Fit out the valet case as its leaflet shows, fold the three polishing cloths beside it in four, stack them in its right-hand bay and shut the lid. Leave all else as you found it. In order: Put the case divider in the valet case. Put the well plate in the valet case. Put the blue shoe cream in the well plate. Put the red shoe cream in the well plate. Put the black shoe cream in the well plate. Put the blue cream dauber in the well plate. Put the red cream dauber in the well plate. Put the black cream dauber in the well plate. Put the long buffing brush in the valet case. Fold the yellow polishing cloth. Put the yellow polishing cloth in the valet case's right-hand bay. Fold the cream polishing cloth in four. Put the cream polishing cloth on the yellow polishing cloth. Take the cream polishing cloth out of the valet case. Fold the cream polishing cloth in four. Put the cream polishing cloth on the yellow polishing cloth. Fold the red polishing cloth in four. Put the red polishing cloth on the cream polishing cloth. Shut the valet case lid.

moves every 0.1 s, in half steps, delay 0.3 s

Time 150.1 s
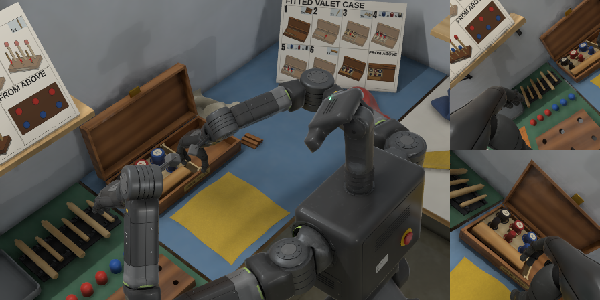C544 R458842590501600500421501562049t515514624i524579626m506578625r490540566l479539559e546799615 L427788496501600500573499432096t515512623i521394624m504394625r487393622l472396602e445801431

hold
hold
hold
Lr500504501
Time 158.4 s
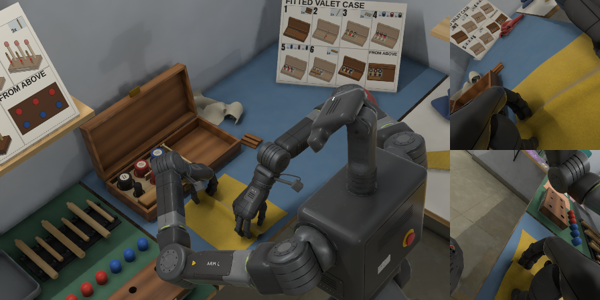C544 R497873554499600499431498428038t514516624i524569626m506570625r490540566l479539559e571821625 L462873588501600501431501428035t515481624i524431625m506430625r490460566l479461559e453839498

Rt500505500i500494500m500495500 Lt500495500i500505500m500505500
Rt500505500i500494500m500495500 Lt500495500i500505500m500505500
Rt500506500i500493500m500495500 Lt500495500i500505500m500505500
Rt501506500i500493500m500495500 Lt500494500i500506500m500505500
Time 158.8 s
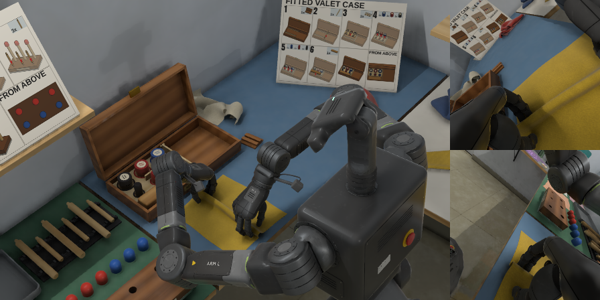C544 R497873554499600499431498428028t515520624i524562626m507564625r490540566l479539559e571821625 L462873588501600501431501428024t515476625i524437625m506437625r490460566l479461559e453839498

Rt501506500i500493499m500495500 Lt500494500i500506500m500505500
Rt500506500i500493499m500495500 Lt500494500i500506500m500505500
Rt500506500i500494499m500495500 L501502498t500494500i500506500m500505500
Rt500506500m500495500 Lt499494500i500506499m500505500
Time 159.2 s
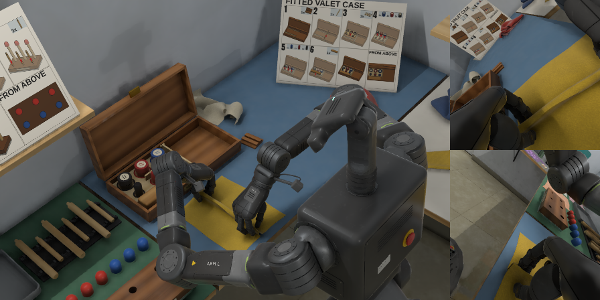C544 R497873554498600499431498428015t515526624i524553626m506557625r490540566l479539559e571821625 L462873588501600501431501428012t515470625i524443626m506443625r490460566l479461559e453839498

Rt500506500m500494500 Lt499494500i500506499m500505500
Rt501506500m500494500 Lt500493500m500505500
Rt501507500 Lt500495498i499502499m500502499
Rt501504499i499499500m500498499 Lt501481494i496509497m499509496r500500498l500500499
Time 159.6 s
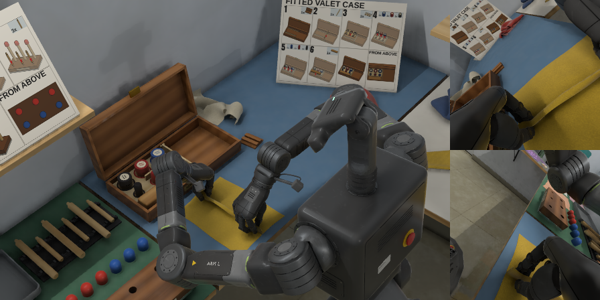C544 R497873554499600499431498428003t514531625i524547625m507551626r490540566l479539559e571821625 L462873588501600501431502428000t515464625i524450626m506449626r490460566l479461559e453839498

Rt502516495i497494498m499493496r500500499l500500499 Lt503471488i495513494m498513492r500500497l501500497
Rt503526490i495489495m498488493r500500497l500500497 Lt504466485i495515493m498515491
Rt504532486i495487493m497486491l501500497 Lr500500497l501499497
R504504498r500500497 Li494514493r500500497
